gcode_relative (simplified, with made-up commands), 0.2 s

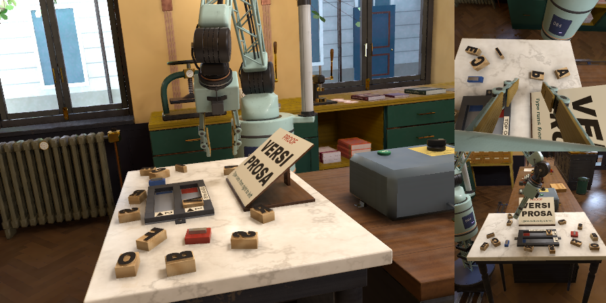R 639 0 111, -47 -16 -87, -30 95 -1, 68. Base. Camera 1707 354 356, -93 -29 -23, -28 96 -8

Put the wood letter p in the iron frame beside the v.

G91 G1 X-41.2 Y1.4 Z-9.0 A0.5 B-0.1 C-1.0 S67.6
